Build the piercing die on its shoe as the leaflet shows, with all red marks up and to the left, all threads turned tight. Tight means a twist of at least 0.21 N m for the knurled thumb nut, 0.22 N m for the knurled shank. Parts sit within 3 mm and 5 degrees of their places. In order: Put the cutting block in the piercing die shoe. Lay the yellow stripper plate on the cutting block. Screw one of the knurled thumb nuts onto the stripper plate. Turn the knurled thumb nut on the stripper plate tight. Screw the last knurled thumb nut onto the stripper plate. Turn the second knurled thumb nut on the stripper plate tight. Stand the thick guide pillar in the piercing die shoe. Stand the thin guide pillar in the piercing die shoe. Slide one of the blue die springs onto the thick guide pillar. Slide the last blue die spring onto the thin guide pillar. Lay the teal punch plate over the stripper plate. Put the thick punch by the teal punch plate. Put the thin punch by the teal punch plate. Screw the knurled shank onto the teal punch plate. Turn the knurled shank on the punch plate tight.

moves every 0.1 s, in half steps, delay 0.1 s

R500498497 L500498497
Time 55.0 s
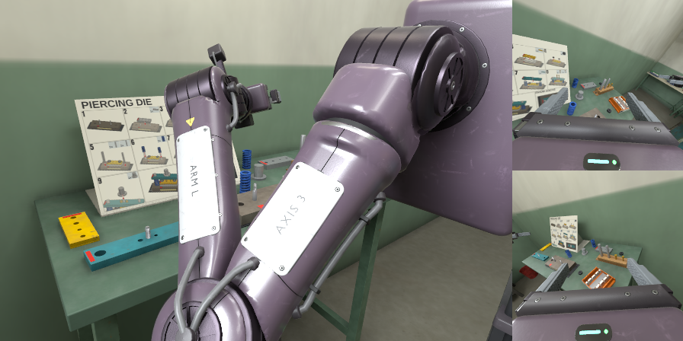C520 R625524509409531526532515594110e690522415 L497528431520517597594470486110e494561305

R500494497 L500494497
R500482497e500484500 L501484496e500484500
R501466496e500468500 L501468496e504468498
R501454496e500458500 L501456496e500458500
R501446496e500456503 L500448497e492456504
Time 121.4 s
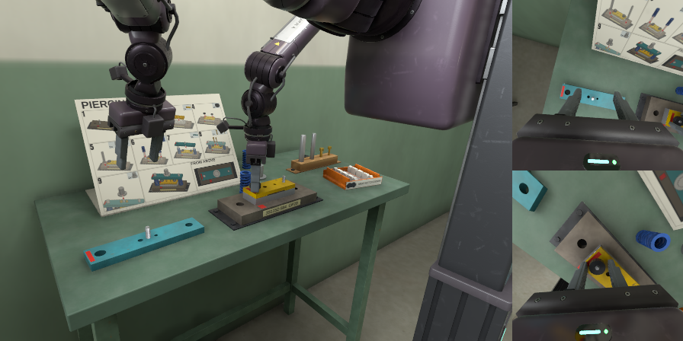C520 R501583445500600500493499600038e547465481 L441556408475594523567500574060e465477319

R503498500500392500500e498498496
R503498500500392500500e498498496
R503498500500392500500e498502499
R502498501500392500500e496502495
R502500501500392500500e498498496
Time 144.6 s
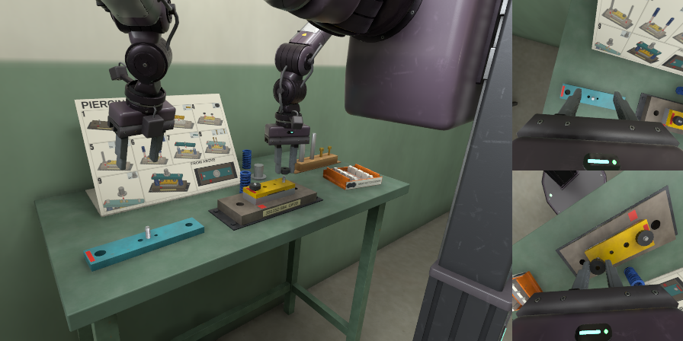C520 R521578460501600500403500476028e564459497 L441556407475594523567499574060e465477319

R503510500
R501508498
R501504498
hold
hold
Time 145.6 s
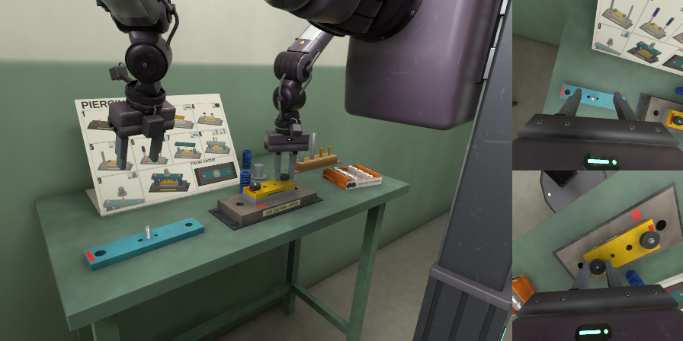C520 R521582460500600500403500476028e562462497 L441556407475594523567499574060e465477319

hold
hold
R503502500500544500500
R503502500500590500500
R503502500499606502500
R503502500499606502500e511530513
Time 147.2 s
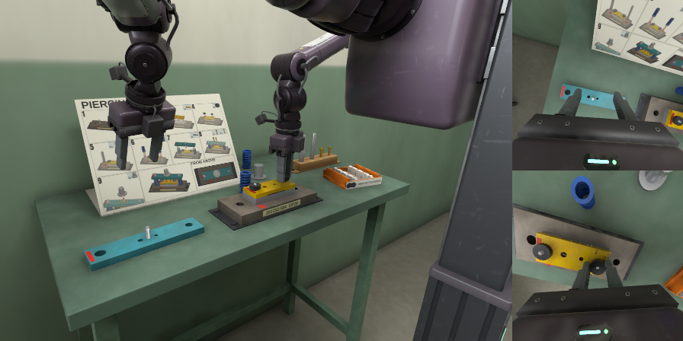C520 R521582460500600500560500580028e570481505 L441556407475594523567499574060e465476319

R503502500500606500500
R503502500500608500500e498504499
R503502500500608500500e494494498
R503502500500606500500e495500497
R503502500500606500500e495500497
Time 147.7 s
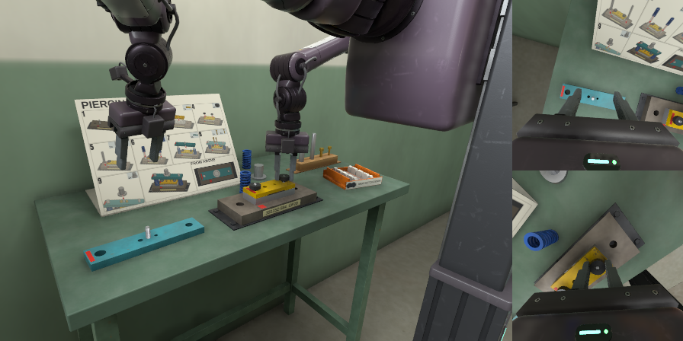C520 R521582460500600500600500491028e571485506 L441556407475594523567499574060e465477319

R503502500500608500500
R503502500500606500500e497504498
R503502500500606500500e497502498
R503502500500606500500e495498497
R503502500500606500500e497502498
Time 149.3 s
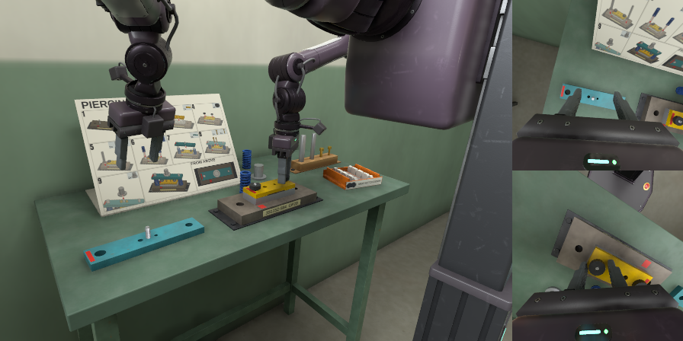C520 R521583460501600500468500405038e572489506 L441556407475594523567499574060e465476319

R503498500500396500500
R502498501500396500500
R503498500500396500500e487474494
R504498501500394500500
R504500501500394500500e489470495
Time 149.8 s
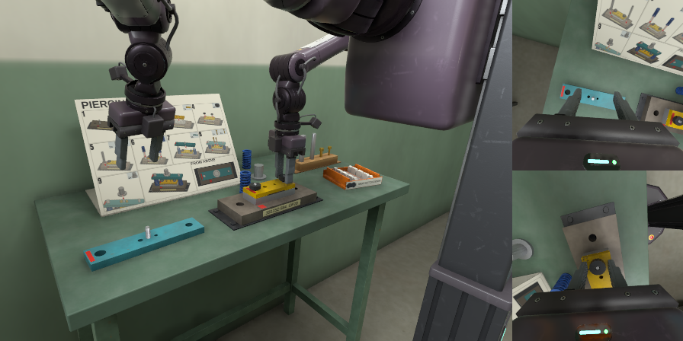C520 R521582460500600501557500418038e570482505 L441556407475594523567499574060e465476319

R503500500500396500500
R501498498500396500500
R503498500500396500500e489466492
R504498501500396500500
R503498500500396500500
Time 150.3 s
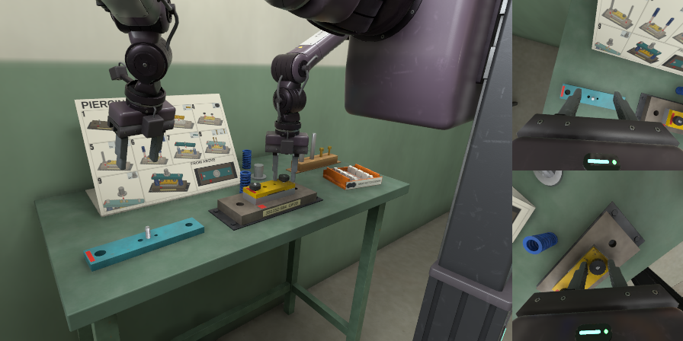C520 R521583460500600501600500505038e567474503 L441556407475594523567499574060e465476319

R502500501500396500500
R502498501500396500500e488470486
R503498500500396500500
R503498500500396500500e485464480
R503498500500396500500
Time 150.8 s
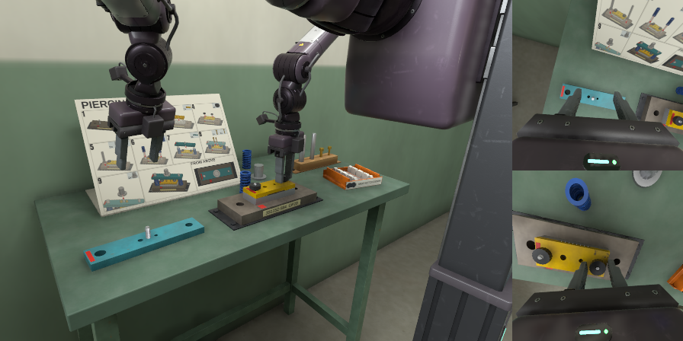C520 R521583460500600501549499587038e563466499 L441556407475594523567500574060e465476319

R503498500500394500500
R504498501500396500500e496492495
R504498501498396499500
R502500501498396499500e498500499
R500498500500396500500e500506503
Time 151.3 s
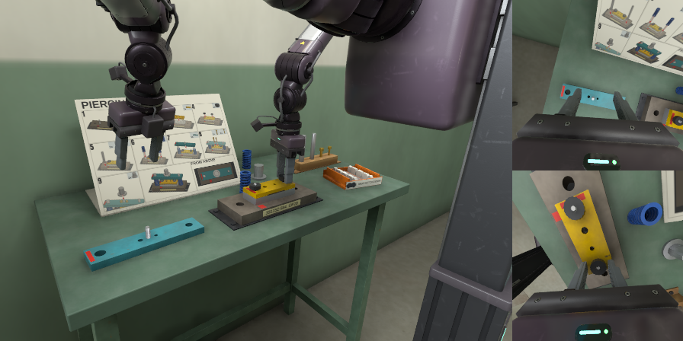C520 R521582460500600500444500583038e561460495 L441556407475594523567500574060e465477319

R503498500500396500500e500504503
R504498501500396500500e500504503
R504500501500394500500e498500499
R503500500500402500500e498500499
R503498500500440500500
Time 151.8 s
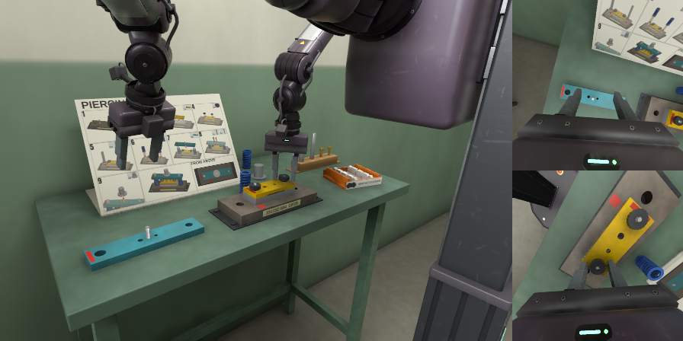C520 R521582460500600500400500498038e561460496 L441556407475594523567500574060e465477319

R503498500500480500500
hold
R503500500500500500462
hold
hold
hold
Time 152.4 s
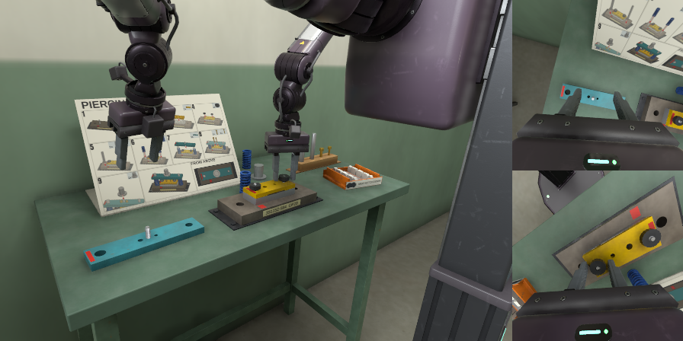C520 R521582460500600500402500480038e561460495 L441556407475594523567499574060e465477319

hold
hold
R503498500499508502500
R503498500499546502500
R503498500500588500500
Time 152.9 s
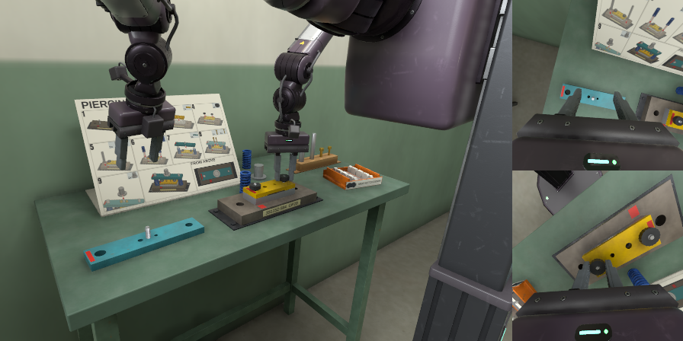C520 R521582460500600500401500488028e561460496 L441556407475594523567499574060e465477319

R503498500500606500500
R503498500499608502500
R503498500499608502500
R503498500500608500500
R503498500500608500500
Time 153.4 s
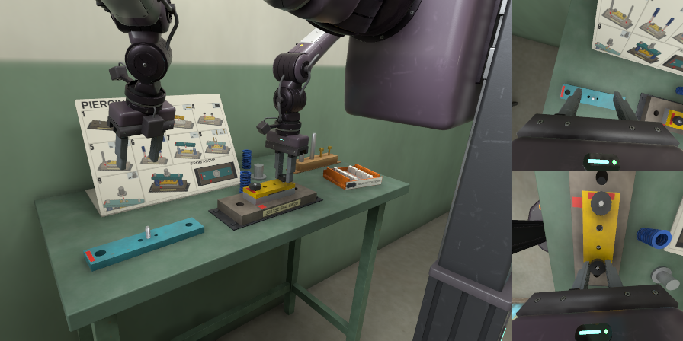C520 R521582460500600500436500577028e565469501 L441556407475594523567499574060e465477319

R503498500500608500500
R503498500500608500500
R503498500502608501500e508526506 Le498498503
R503498500502608501500
R503498500500608500500
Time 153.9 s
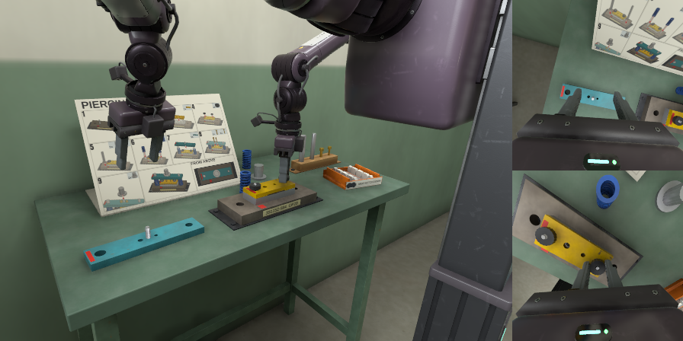C520 R521582460499600500534500594028e569478504 L441556407475594523567499574060e465477319

R503498500500610500500
R503498500500608500500e504526501
R503498500500608500500
R503498500500608500500e502506501
R503498500500608500500e495498497
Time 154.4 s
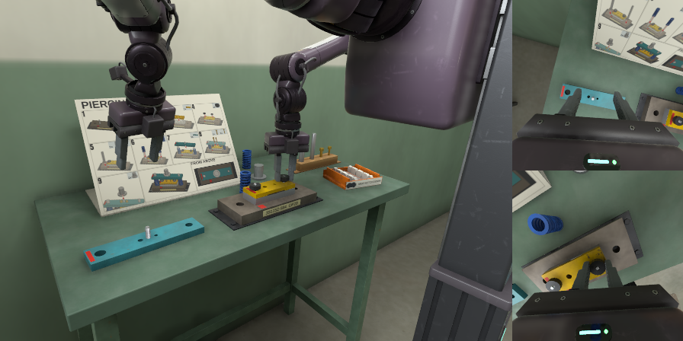C520 R521583460500600500598500518028e572486506 L441556407475594523567499574060e465477319

R503498500500610500500e498502499
R503498500500610500500e497500498
R503498500500608500500e497504498
R503498500500608500500e499494502
R503498500500608500500e497502498
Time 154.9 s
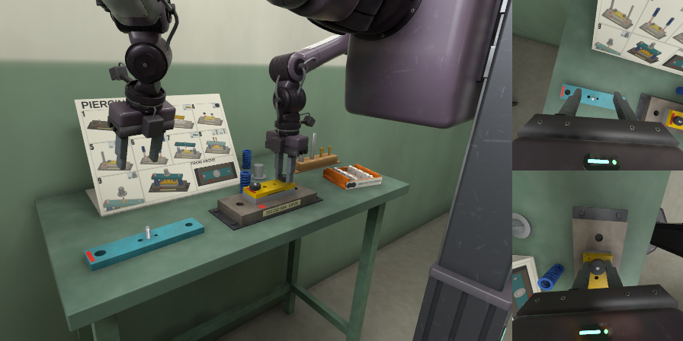C520 R521583460500600500565500424028e571486505 L441556407475594523567500574060e465476319

R503498500502608501500e498500499
R503498500500610503500e498496499
R503498500500608500500
R503498500500600500510
R503498500500562500500
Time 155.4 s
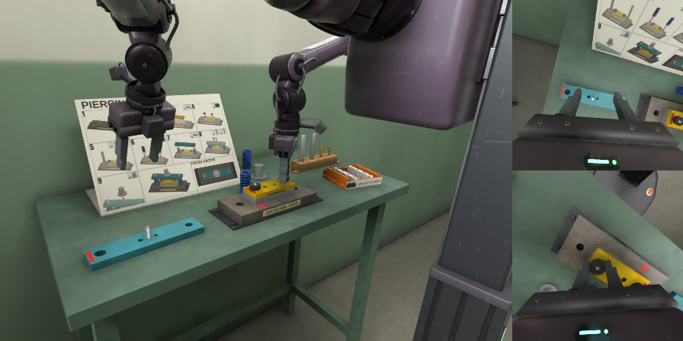C520 R521583460501600500468500405028e572487506 L441556407475594523567499574060e465477319

R503498500500522500500
hold
hold
hold
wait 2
R503500500500454500500e492486497
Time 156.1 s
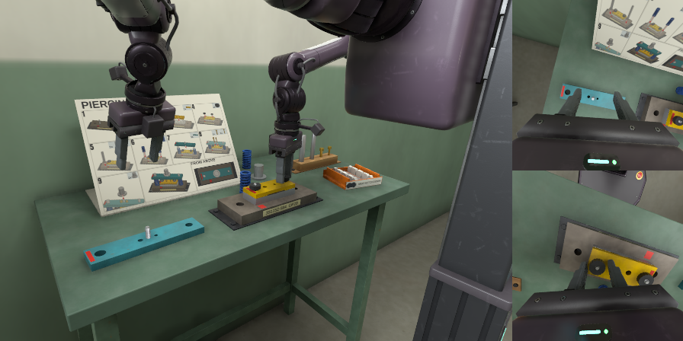C520 R521583460501600500451500413038e573489506 L441556407475594523567499574060e465477319

R503500500500408500500
R503498500499392502500e490468497
R506498499500392500500
R503498500500392500500
R503498500500392500500
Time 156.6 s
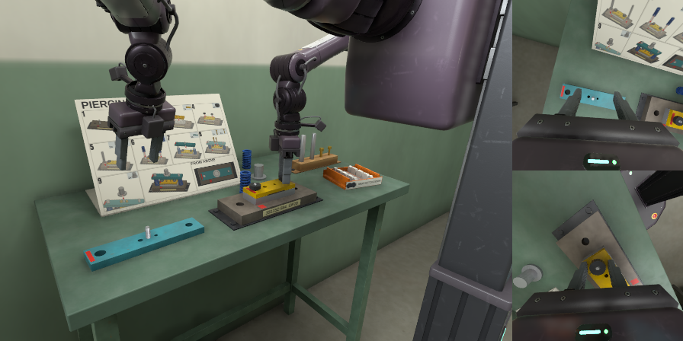C520 R521583460500600500525500403038e570483505 L441556407475594523567499574060e465477319

R502498501500392500500e489472495
R504500501500392500500
R503500500500392500500e485468490
R503498500500392500500
R503498500500392500500
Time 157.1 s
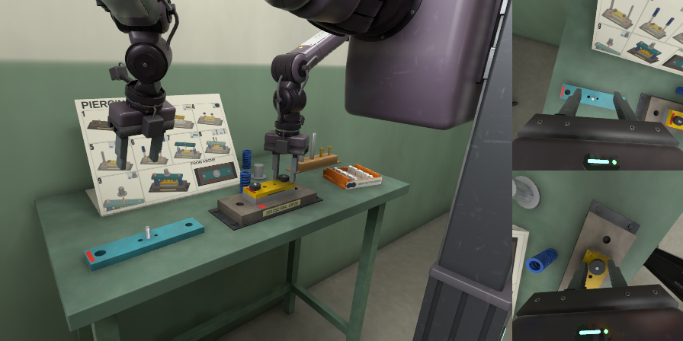C520 R521583460500600501596500473038e567475503 L441556407475594523567500574060e465477319

R503498500499392502500e486466485
R503498500499392502500
R502498501500392500500
R503500500500392500500
R503498500500392500500e483466478
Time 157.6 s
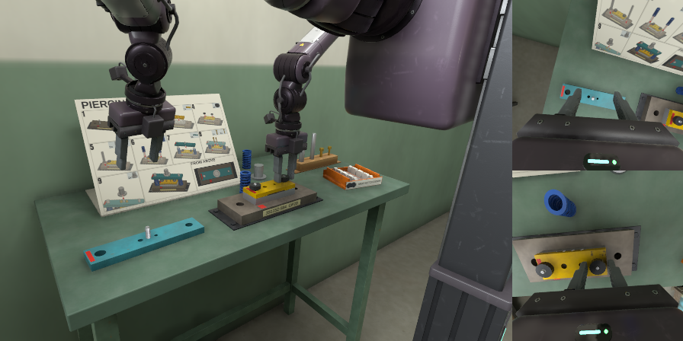C520 R521583460500600500572500569038e564466499 L441556407475594523567500574060e465477319

R503498500500392500500
R503498500500392500500e493488490
R503500500500392500500e498498499
R504500501500392500500e500500500
R503498500500392500500e502502504
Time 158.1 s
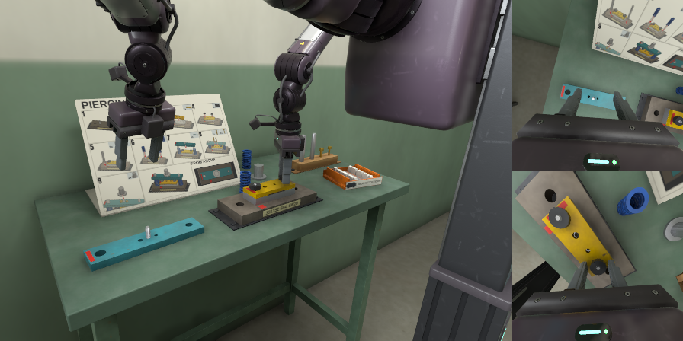C520 R521583460500600500467499594038e561460496 L441556407475594523567499574060e465477319

R503498500500392500500e498500499
R502500501500392500500e498502499
R503500500500392500500e498500499
R503498500500392500500e498500499
R503498500500398500500
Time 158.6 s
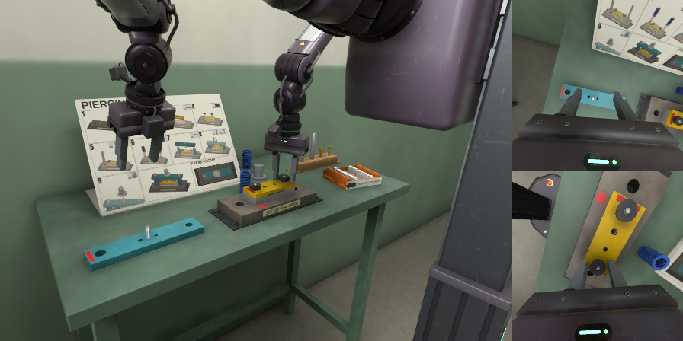C520 R521583460500600500404500529038e561460496 L441556407475594523567499574060e465477319

R503498500498436499500
hold
hold
R502500501502500501462
hold
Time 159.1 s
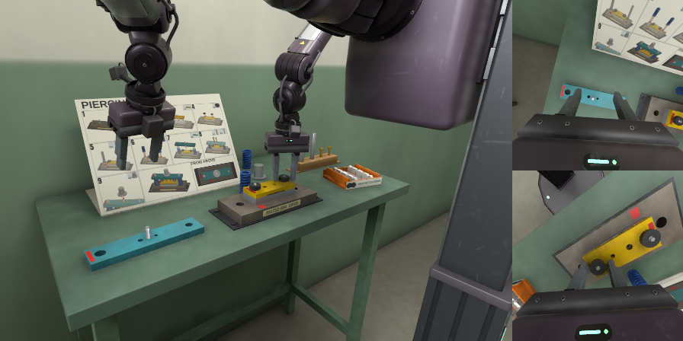C520 R521582460500600500402500480038e560459494 L441556407475594523567499574060e465477319

hold
hold
hold
hold
R503498500500508500500
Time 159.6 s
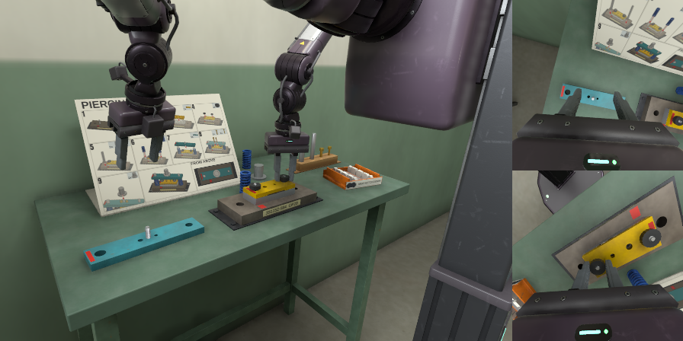C520 R521583460500600500402500480028e560459494 L441556407475594523567500574060e465477319

R503498500500546500500
R503498500499588502500
R503498500499606502500
R503498500499608502500
R503498500500608500500
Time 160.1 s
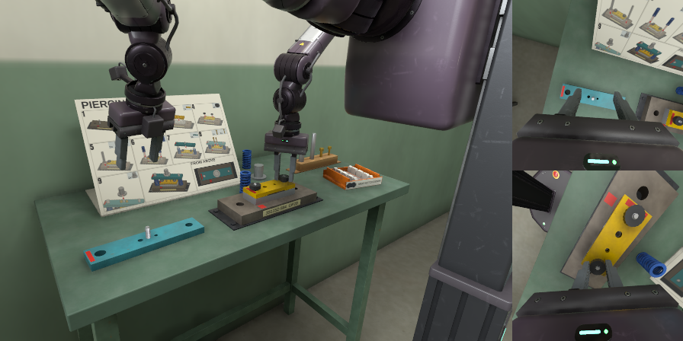C520 R521583460500600500411500545028e564466499 L441556407475594523567499574060e465477319

R503498500500608500500
R503498500499608502500
R503498500499608502500e510528510
R503498500500608500500
R503498500500608500500
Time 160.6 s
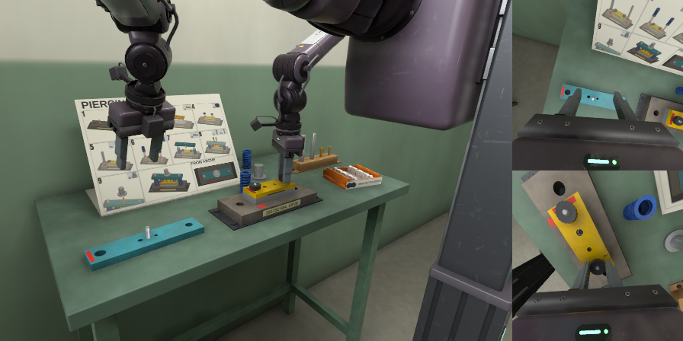C520 R521583460500600500483500599028e567473503 L441556407475594523567499574060e465477319

R503498500500608500500
R503498500500608500500
R503498500500610500500e508524506
R503498500500610500500
R503498500502608501500
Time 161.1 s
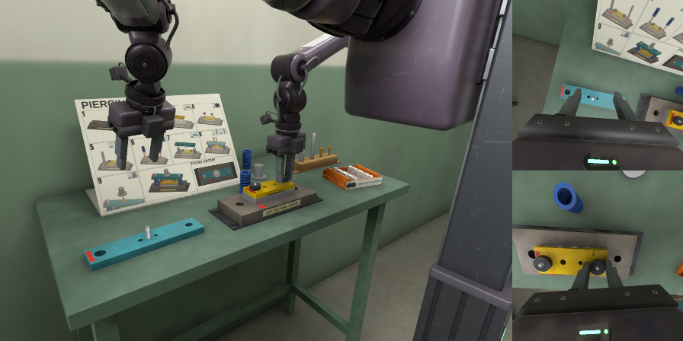C520 R521583460500600500583500556028e570482505 L441556407475594523567500574060e465477319

R503498500500608500500
R503498500500608500500e504518501
R503498500500608500500e497500498
R503498500500608500500e495498497
R503498500500608500500e497492500
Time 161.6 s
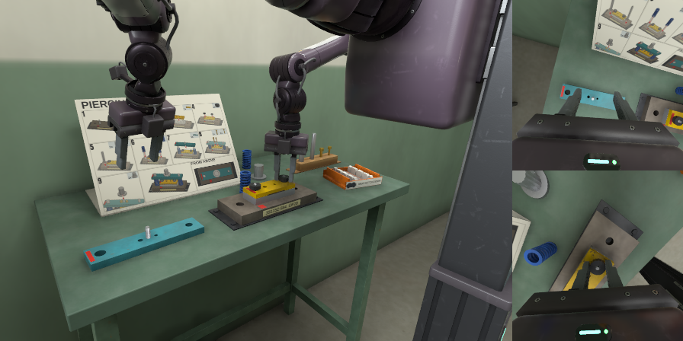C520 R521583460500600500594500466028e572486505 L441556408475594523567499574060e465476319

R503498500500610500500
R503498500500610500500e500502500
R503498500500608500500e498498499
R503498500500608500500
R503498500502608501500e508518503
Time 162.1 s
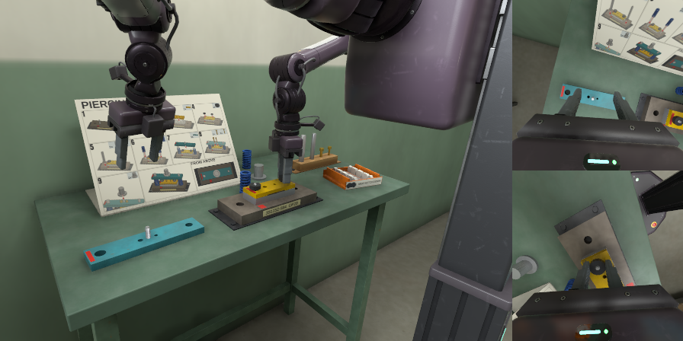C520 R521583460501600500518500402028e571486505 L441556408475594523567499574060e465477319

R503498500502602501510
R503498500500562500500
R503498500500522500500
hold
hold
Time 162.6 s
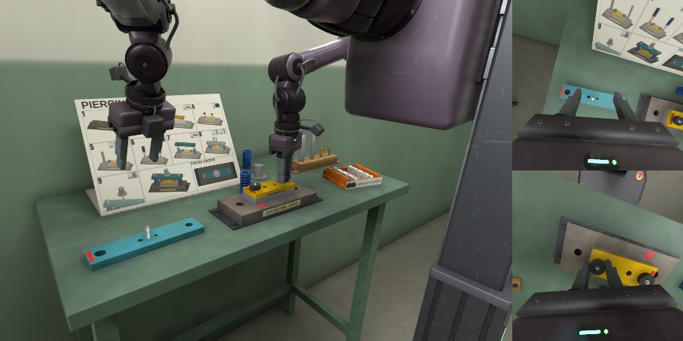C520 R521583460501600500450500413029e573490506 L441556407475594523567499574060e465477319

hold
hold
hold
R503500500500452500500
R503500500500406500500e490478497
R503498500500394500500
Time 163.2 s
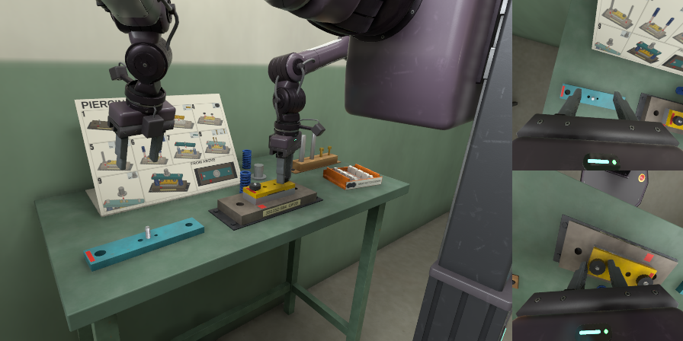C520 R521583460501600500464500407038e573490506 L441556407475594523567500574060e465477319

R503498500500392500500
R504500501500392500500e491470499
R503498500499392502500
R503498500500392500500
R503498500500392500500e487470494
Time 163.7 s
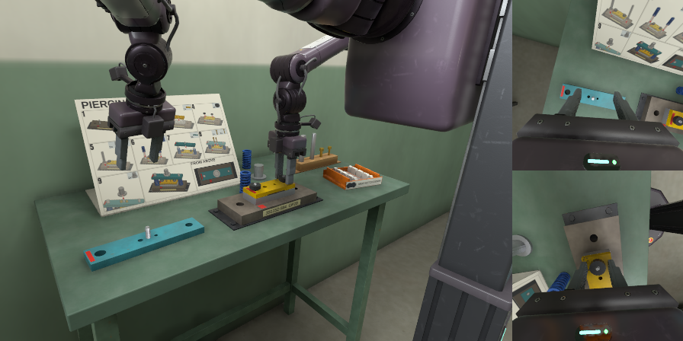C520 R521583460500600500570500428038e570481505 L441556407475594523567500574060e465477319

R503500500500392500500
R503498500500392500500
R503498500500392500500e489468492
R503498500500392500500
R503500500500392500500
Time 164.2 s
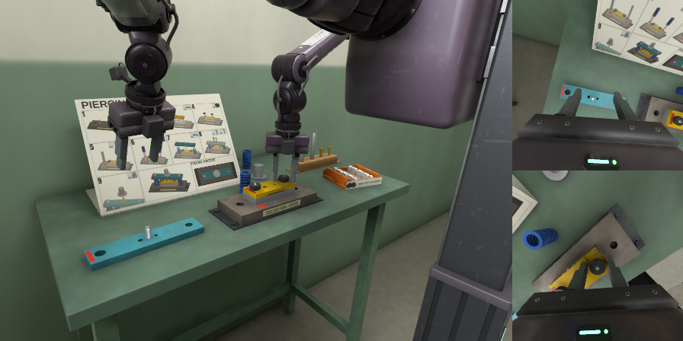C520 R521583460500600500599500514038e567474503 L441556407475594523567500574060e465476319

R503500500500392500500e486468485
R504498501500392500500
R502496501500392500500
R503498500500392500500
R503500500500392500500e483468478
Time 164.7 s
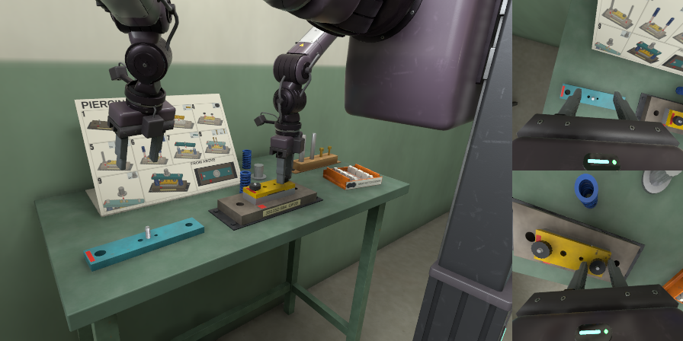C520 R521583460500600501538500592038e563465499 L441556407475594523567499574060e465477319

R503498500500392500500e493482490
R503498500500392500500
R504500501500392500500e498498499
R503498502500392500500e504508505
R503498500498392499500e500500500
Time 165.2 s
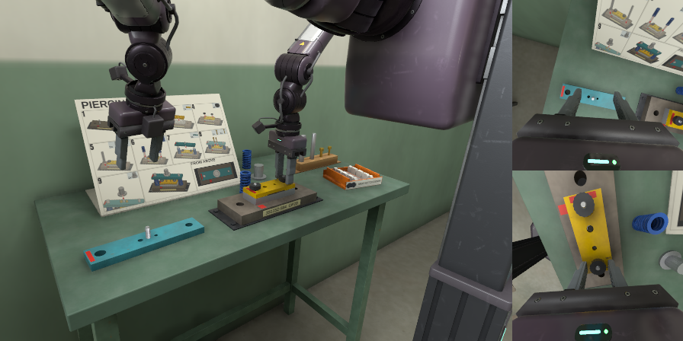C520 R521583460500600501439499579038e561461496 L441556407475594523567499574060e465476319

R503500500498392499500e498498499
R503500500500392500500e495494494
R503500500500400500500
R503498500500436500500
hold
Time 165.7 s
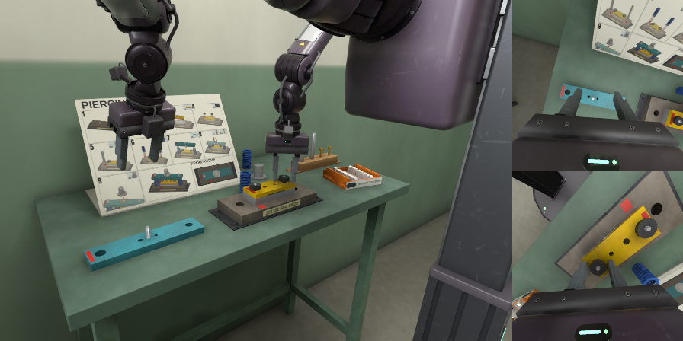C520 R521583460500600500400500490038e560459494 L441556407475594523567500574060e465477319

hold
R502498501500500500462
hold
hold
hold
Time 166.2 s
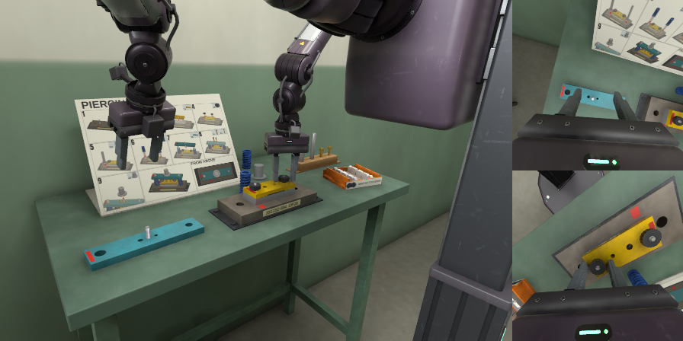C520 R521583460500600500402500480038e560458493 L441556407475594523567500574060e465477319

hold
hold
R503500500499508502500
R503500500499548502500
R503500500500588500500
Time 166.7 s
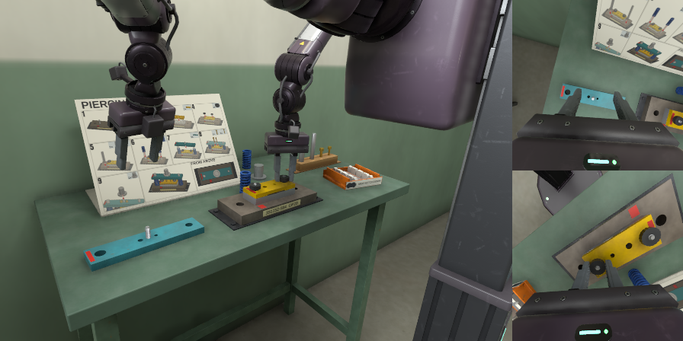C520 R521583460500600500401500488029e560458494 L441556407475594523567499574060e465477319

R503500500500604500500
R503500500502608501500
R503500500502608501500
R503500500499608502500
R503500500499608502500
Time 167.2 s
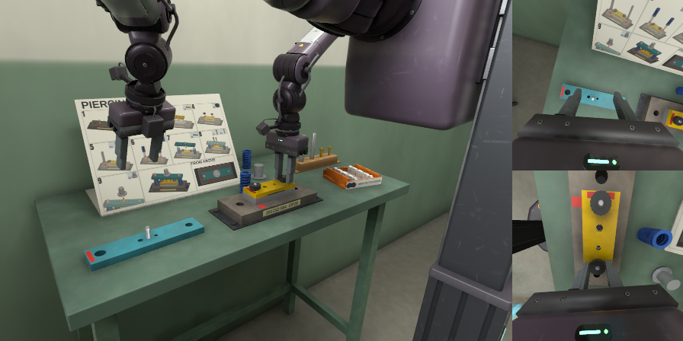C520 R521583460500600500437500577029e564467500 L441556407475594523567499574060e465477319

R503500500500608500500e511530513
R503500500500608500500
R503500500500610500500
R503500500500608500500
R503500500502608501500e507526505 Le498498506
